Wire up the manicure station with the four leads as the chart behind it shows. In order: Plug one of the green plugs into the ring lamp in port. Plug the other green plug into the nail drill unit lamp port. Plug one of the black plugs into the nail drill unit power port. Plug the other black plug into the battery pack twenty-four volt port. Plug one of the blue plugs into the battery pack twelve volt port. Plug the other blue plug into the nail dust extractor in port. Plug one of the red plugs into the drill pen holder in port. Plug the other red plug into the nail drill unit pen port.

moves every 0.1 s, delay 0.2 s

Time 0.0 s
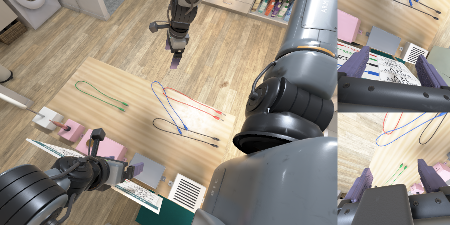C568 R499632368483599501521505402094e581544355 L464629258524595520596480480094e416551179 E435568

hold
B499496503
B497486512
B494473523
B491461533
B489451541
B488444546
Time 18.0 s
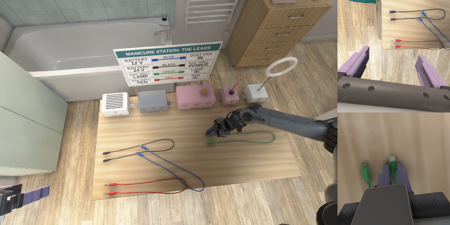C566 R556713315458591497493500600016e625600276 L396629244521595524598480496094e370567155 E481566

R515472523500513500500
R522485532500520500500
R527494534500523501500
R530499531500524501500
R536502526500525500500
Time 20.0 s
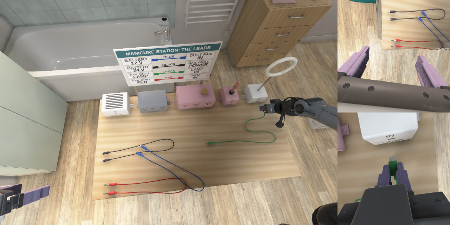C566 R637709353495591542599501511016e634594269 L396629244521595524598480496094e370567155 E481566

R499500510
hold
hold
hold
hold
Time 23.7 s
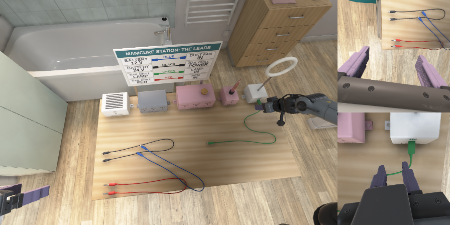C566 R620700343482591538590499544034e640582264 L396629244521595524598480496094e370567155 E481566

R455501467499472500500
R455501467499472500500
R456500466500472500500
R456500466500473500500
R456500466499473500500
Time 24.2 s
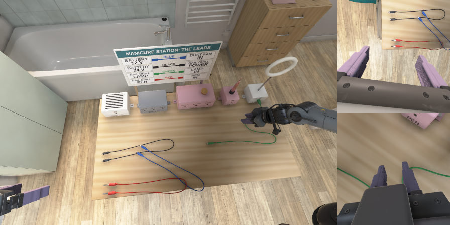C566 R596700325466591523554499584034e641580263 L396629244521595524598480496094e370567155 E481566

R456500466499472501500
R457500466500472501500
R460502468500475500500
R464505472499478500500e490513512
R472509480499484500500e489516511
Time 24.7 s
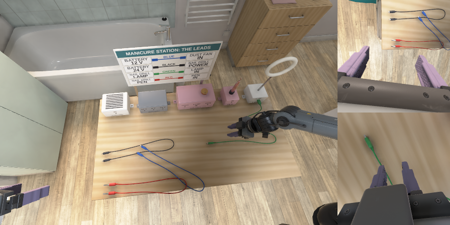C566 R574700308459591505510499599034e639584265 L396629244521595524598480496094e370567155 E481566

R481514491500492500500e490518507
R490515495e493514504
R496507499
R500501500500500500500
hold
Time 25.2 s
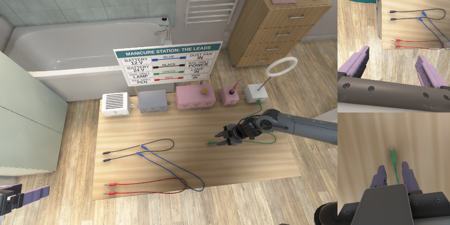C566 R563706300459591496491500600034e635591269 L396629244521595524598480496094e370567155 E481566

hold
R494509496
R490517492
R489518492
R493514497
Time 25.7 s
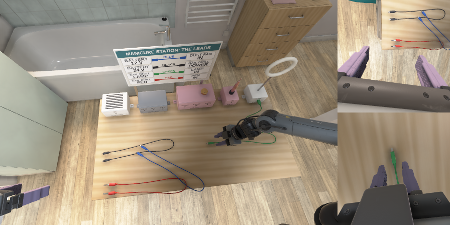C566 R560710298458591496490500600034e633594269 L396629244521595524598480496094e370567155 E481566

R494513500
R494512499
R496507497
R499501496
R500497496
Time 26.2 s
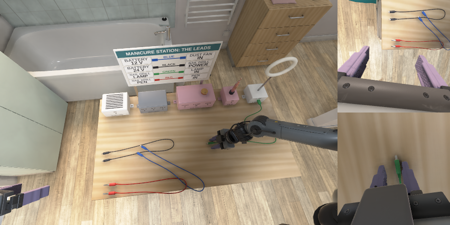C566 R557716297458591496490500600034e630600270 L396629244520595524598480496094e370567155 E481566

R501496495
R500496494
R500497494
R501499494
R501501493
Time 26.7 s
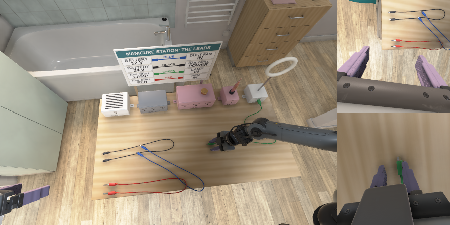C566 R557715294459591496490500600034e632598269 L396629244521595524598480496094e370567155 E481566

R501503493
R501504493
hold
R500500500
R501497505
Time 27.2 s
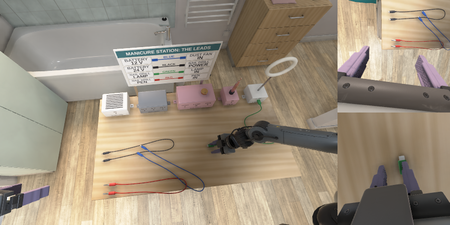C566 R558716291459591496491500600034e632598268 L396629244521595524598480496094e370567155 E481566

R502496509
R503497512
R502498511
R501499506
hold
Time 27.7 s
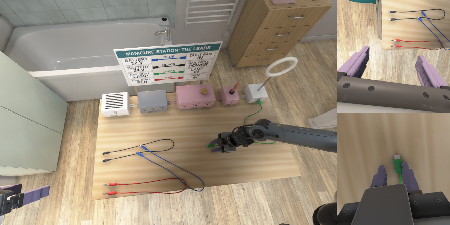C566 R559714295459591496491500600034e632597269 L396629244521595524598480496094e370567155 E481566

hold
hold
R498506501
R496511502500501499500
R496511501
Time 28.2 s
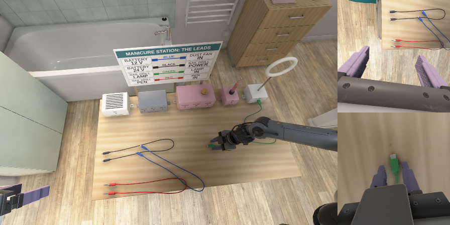C566 R558716296459591496491500600034e631598269 L396629244521595524598480496094e370567155 E481566

R498508500500501500500
R500504500
hold
R500502499500500500466
hold
